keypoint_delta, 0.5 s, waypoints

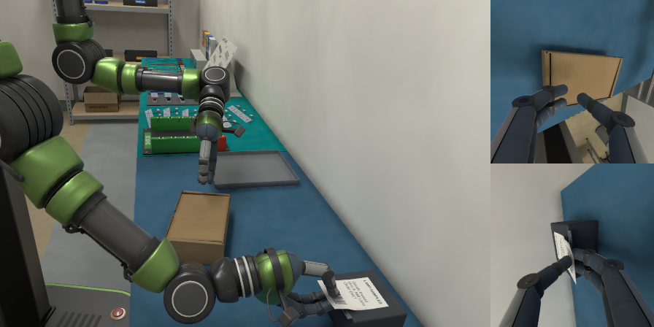R 170 465 459, 85 49 20, -48 87 -12, 0, tips 0 -8 145, 12 7 146, -12 7 146. L -65 425 766, -3 91 -41, -4 -41 -91, 14, tips 0 16 145, 12 -15 147, -12 -15 147. Base. Camera 543, 3 45 89, 100 -7 0

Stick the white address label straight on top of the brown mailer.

R457460501496497520497497519t500509496i500494497m500493498 L500500500499498496500501504t500501500i500500500m500500500 B500500500
